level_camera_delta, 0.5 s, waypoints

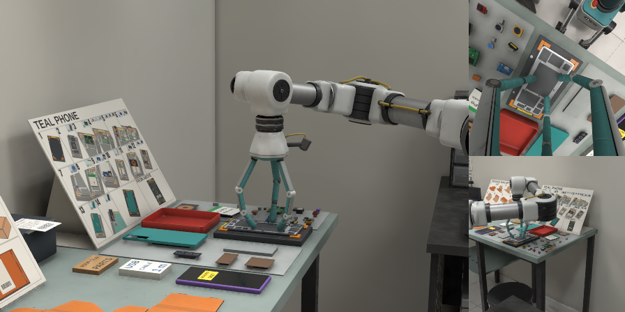R 75 445 1524, 0 100 0, -31 0 -95, 53, tips 0 -33 199, 29 16 200, -29 17 200. Base. Camera 476, 0 19 98, 100 0 0

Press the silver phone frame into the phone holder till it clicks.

R502502501500500499501t500500499i500500500m500500500 B500500500
